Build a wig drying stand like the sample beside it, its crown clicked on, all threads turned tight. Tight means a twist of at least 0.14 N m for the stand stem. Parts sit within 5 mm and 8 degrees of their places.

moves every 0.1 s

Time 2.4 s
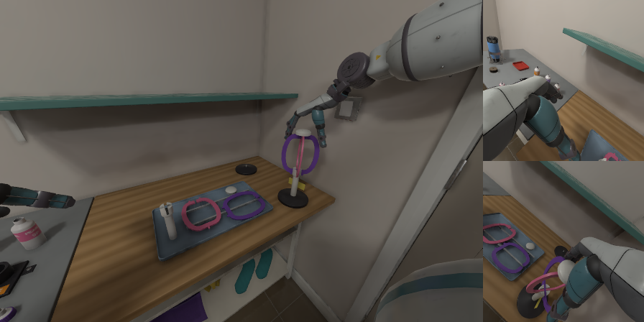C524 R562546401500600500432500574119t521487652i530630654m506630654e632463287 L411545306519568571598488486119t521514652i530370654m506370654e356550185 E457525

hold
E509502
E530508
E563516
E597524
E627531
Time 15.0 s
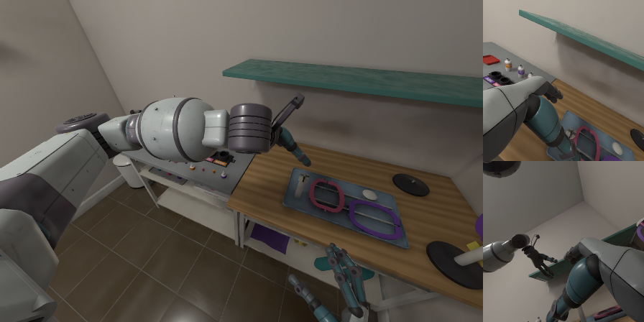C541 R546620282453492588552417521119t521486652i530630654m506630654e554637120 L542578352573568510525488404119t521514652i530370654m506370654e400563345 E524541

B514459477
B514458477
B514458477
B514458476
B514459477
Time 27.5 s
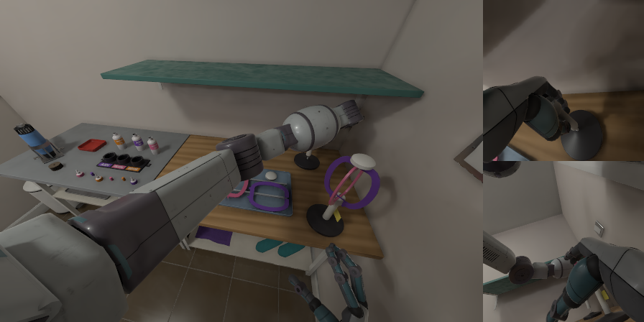C541 R546620282453492588552417520119t521486652i530630654m506630654e553637120 L593620419501600503540502408013t521460653i534425655m508427654e500575338 E524541

hold
L500502499
L500505498501500500500
L500507498
L501507498
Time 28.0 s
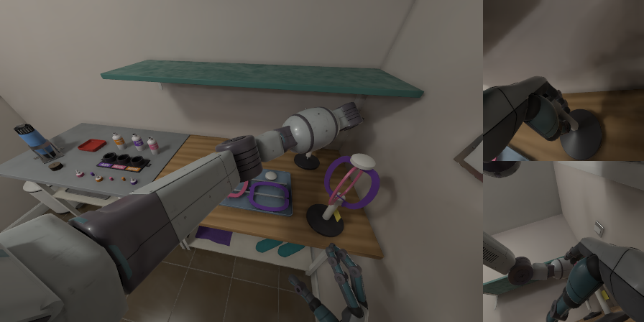C541 R546620282453492588552417520119t521486652i530630654m506630654e553637120 L593622418501600504540503408013t521460653i534425655m508427654e500576338 E524541

L501506499
L500507499
L500507500
L500509500
Lt505471489
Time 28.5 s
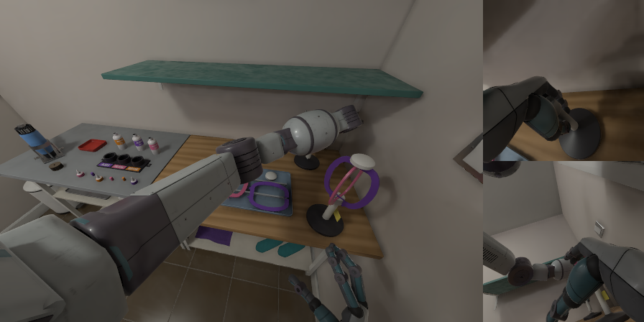C541 R546620282453492588552417520119t521486652i530630654m506630654e554637121 L594624418501600504540504408013t521460653i535425655m508427654e500577338 E524541

hold
hold
hold
hold
hold
hold
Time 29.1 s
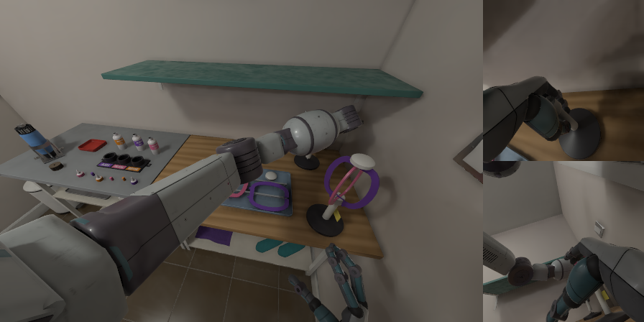C541 R546620282453492588552417520119t521486652i530630654m506630654e554637121 L594624418501600504540504408013t522460653i535425655m508427654e500577338 E524541

hold
L500499501t504472490i496518493
L500495500
L500493501
L500491500
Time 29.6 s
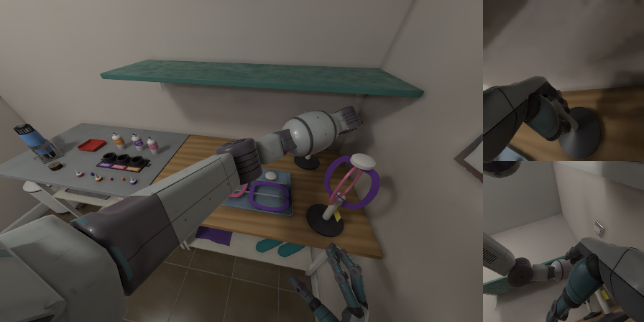C541 R546620281453492588552417521119t521486652i530630654m506630654e553637120 L593625417500600503540503408014t522460653i534425655m508428654e500577337 E524541

L500490500
hold
hold
hold
hold
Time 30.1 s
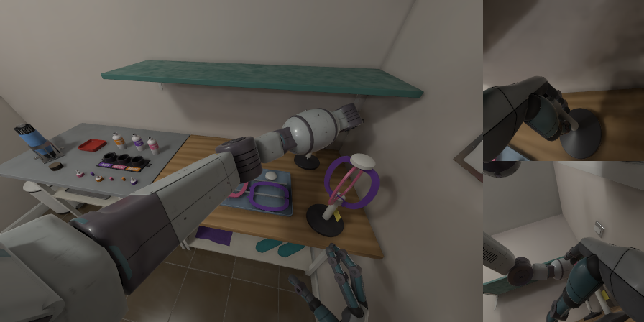C541 R546620282453492588552417520119t521486652i530630654m506630654e553637120 L593623418501600504540503408013t522460653i534425655m508428654e500577338 E524541

hold
hold
hold
hold
hold
L499500499
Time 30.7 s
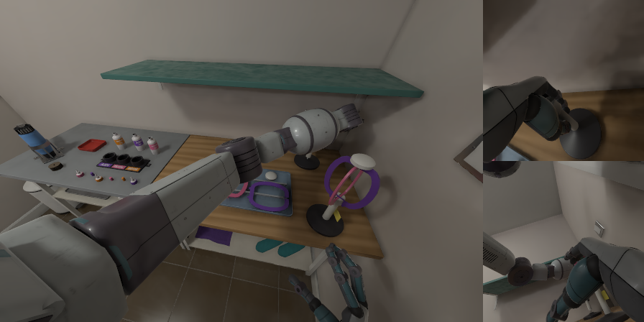C541 R546620282453492588552417520119t521486652i530630654m506630654e553637120 L593623418501600504540503408013t522460653i534425655m508428654e500577338 E524541

L499500499
L499501500
L500502500
L500503500
L500503500
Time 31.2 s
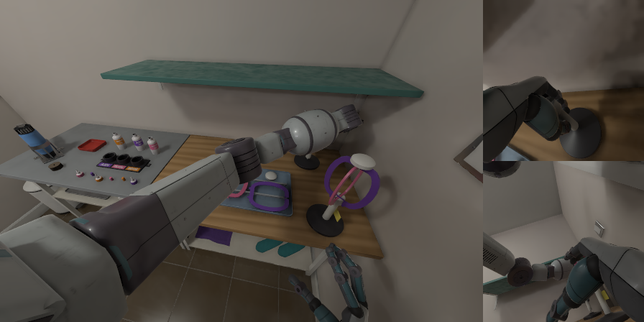C541 R546620282453492588552417520119t521486652i530630654m506630654e553637120 L593624418501600504540503408013t522460653i534425655m508428654e499577338 E524541

L500503500
hold
hold
L500500500
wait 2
L500501500
L500503500
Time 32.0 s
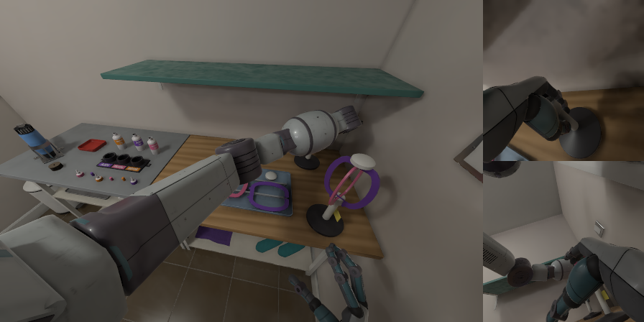C541 R546620282453492588552417520119t521486652i530630654m506630654e553637120 L593625418501600504540503408013t522460653i534425655m508428654e499578338 E524541

L500504500
L500504500
hold
hold
L500502500500506500500
L500502500500514500500
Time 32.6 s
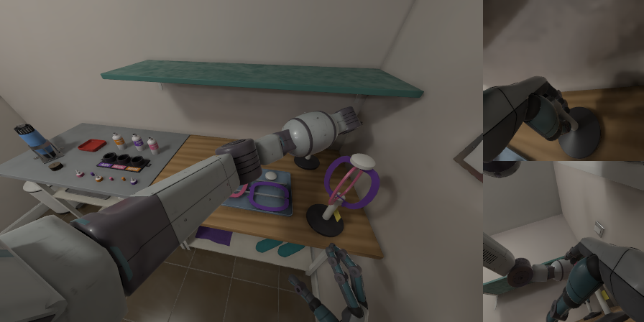C541 R546620282453492588552417520119t521486652i530630654m506630654e553637121 L593626418501600504537503407013t522460653i534425655m508428654e499578338 E524541

L499502500500529500500e461509515
L499502501500542500500
L499502501500549499500
L499502501499550499500e451506514
L500502500499549499500
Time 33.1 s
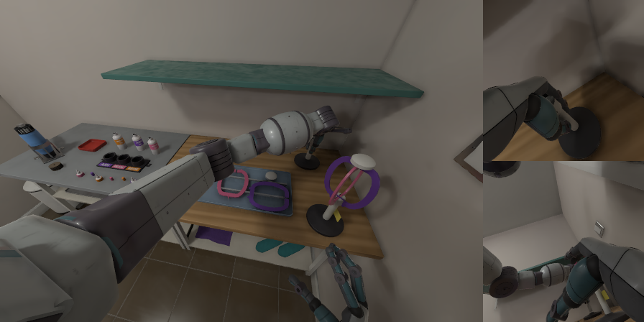C541 R546620281453492588552417521119t521486652i530630654m506630654e554637120 L593626418502600503471503404013t522460653i534425655m508428654e477582345 E524541

L500502500500547499500t502472490i497519493
L500501500500543499500
L500502500499540499500e494494503
L501502500499538499500e501483505
L501502500499537499500e508476505
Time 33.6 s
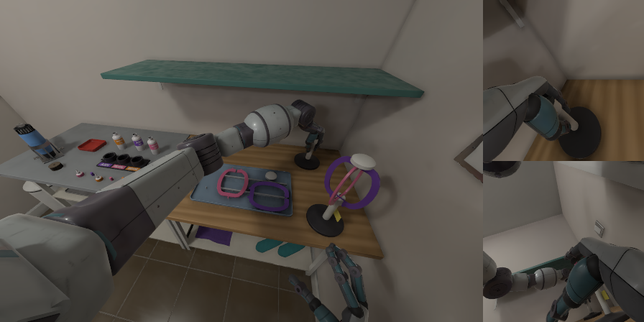C541 R546620282453492588552417520119t521486652i530630654m506630654e554637120 L593626418503600500414503449013t522460653i535425655m508428654e470579348 E524541

L501501501500536499500
L501501501500534500500
L501501501500533500500
L501500500499529501500
L501496500499518500500
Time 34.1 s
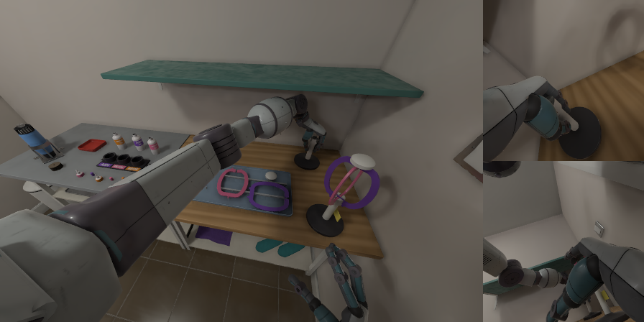C541 R546620282453492588552417520119t521486652i530630654m506630654e553637120 L593626419504600498400504506013t522460653i535425655m508428654e487570346 E524541

L500491499
L500487499
L500484500
L500484500
hold
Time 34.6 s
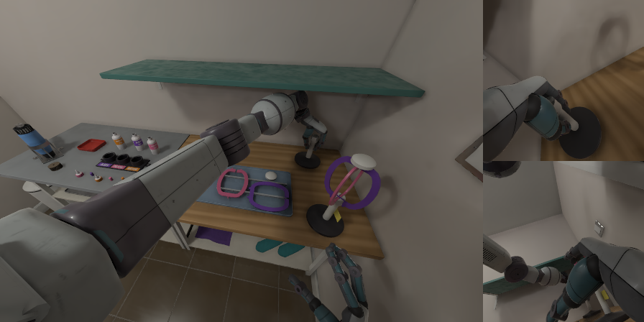C541 R546620281453492588552417521119t521486652i530630654m506630654e553637120 L593623418503600497401504512013t522460653i535425655m508428654e490567344 E524541

hold
L499490499
hold
hold
hold
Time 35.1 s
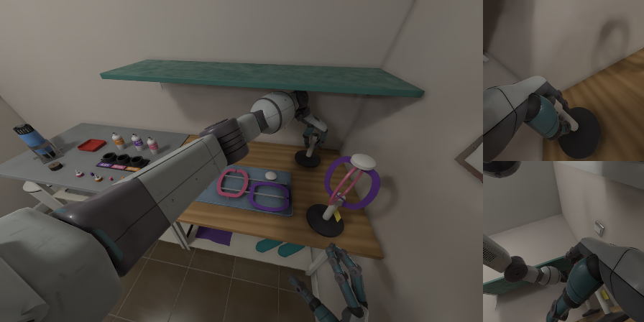C541 R546620281453492588552417521119t521486652i530630654m506630654e553637120 L593621418503600497401503511013t522460653i535425655m508428654e489567345 E524541

hold
hold
hold
hold
L499493498
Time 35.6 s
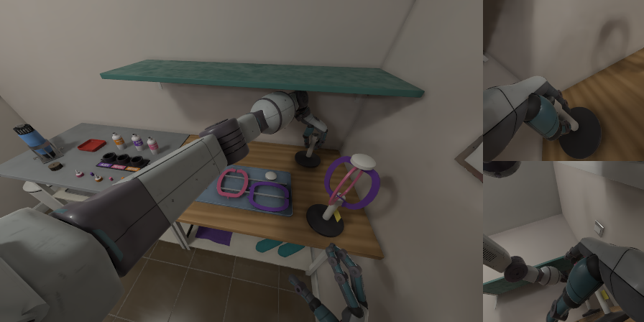C541 R546620281453492588552417521119t521486652i530630654m506630654e553637120 L593622418503600497401503511013t522460653i535425655m508428654e489567345 E524541

hold
hold
L499494499
hold
hold
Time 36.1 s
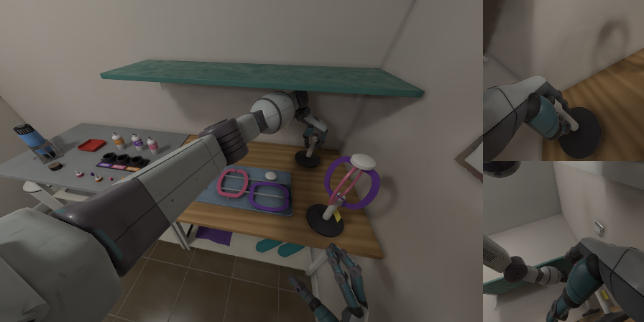C541 R546620281453492588552417521119t521486652i530630654m506630654e553637120 L593621418503600497401503511013t522460653i535425655m508428654e489567345 E524541

hold
L490494499500499500500
L480494500500498500500e469507509
L464494503500497500500e452511512
L455493504500496500500e444512511
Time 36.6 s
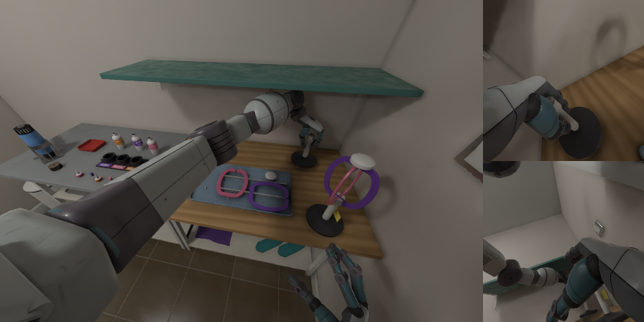C541 R546620281453492588552417521119t521486652i530630654m506630654e553637120 L586621418503600498400503509013t522460653i535425655m508428654e478570348 E524541

L448493505500495500500e440512510
L447494504500496500500t503473490m500511494e442509507
L447493505499496499500e445506504
L448493505499497499500e450505501
L447494507499497500500e453503499
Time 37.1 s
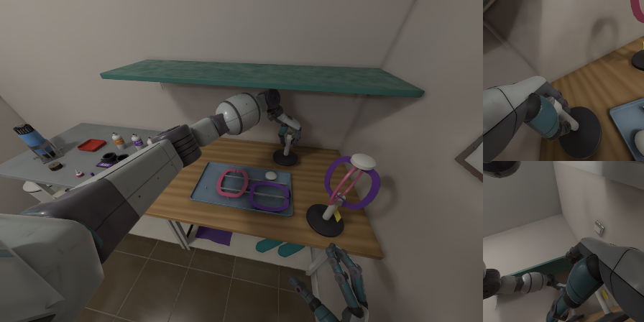C541 R546620281453492588552417521119t521486652i530630654m506630654e553637120 L560621422504600498400504501013t522461653i535426655m509428654e450576351 E524541

L447495507499498500500e457501499
L447494508500498500500e459500498
L448493509e462499497
L449494509500499500500e466499496
L449494510e468498496
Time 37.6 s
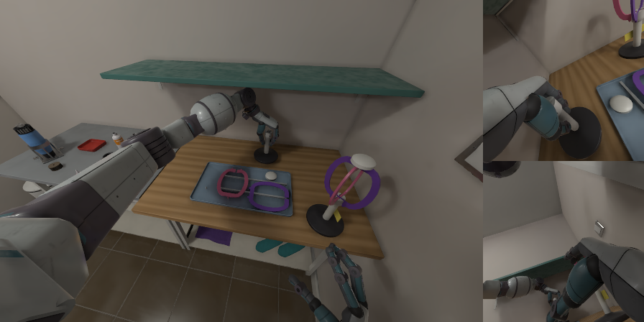C541 R546620281453492588552417521119t521486652i530630654m506630654e554637120 L534622427503600499400503499014t522461653i535426655m509428654e429577349 E524541

L449493511e470496496
L448494511e472496495
L448495511e474495495
L448494511499499500500e475494495
L449494510e476494495
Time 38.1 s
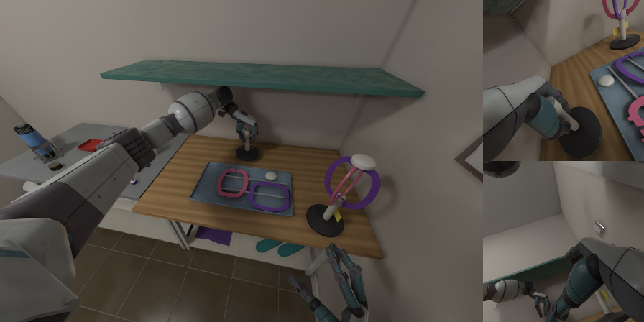C541 R546620281453492588552417521119t521486652i530630654m506630654e554637120 L508622433504600498400504498014t522461653i535426655m509428654e415576346 E524541

L449493510500499501500e477495494
L449494510500499501500e478495493
L448494511500498500500e479494494
L448494510500498500500e479493494
L448494509500498500500e480493494
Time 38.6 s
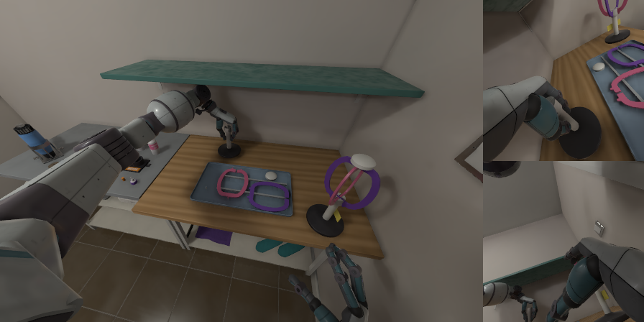C541 R546620281453492588552417521119t521486652i530630654m506630654e554637120 L482622439504600498400504495014t522461653i535426655m509428654e403574343 E524541

L448494506500498501500e479494493
L448493503500498501500e477494491
L448493497500498501500e473494488
L448493492t504473490i495519492e469494484
L450493486500499500500e466495482
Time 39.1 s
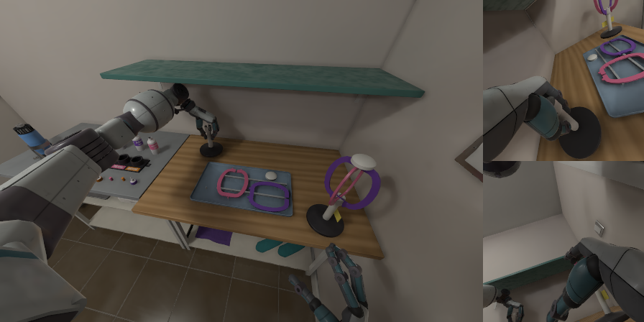C541 R546620281453492588552417521119t521486652i530630654m506630654e554637120 L456622440503600498400503492014t522461653i535425655m509428654e390572337 E524541

L452494480e462495478
L457493472e457493473
L462494464499499500500t504471490e454492468
L468493458e453488464
L474493454e454484462
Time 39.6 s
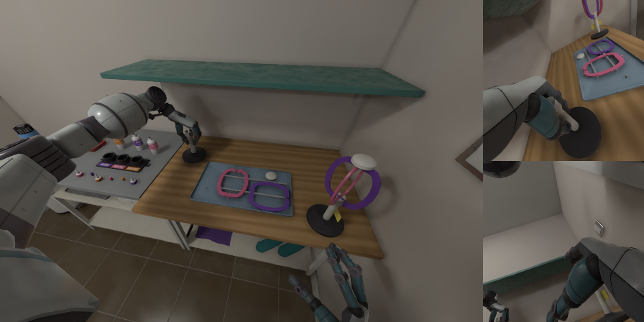C541 R546620281453492588552417521119t521486652i530630654m506630654e554637120 L435622426503600499400503491014t522461653i534425655m509428654e369569323 E524541

L479494451e456480461
L483495450e459476460
L485494449499499500500e462472460
L487494450e467467463
L491495457t503472490i497519492
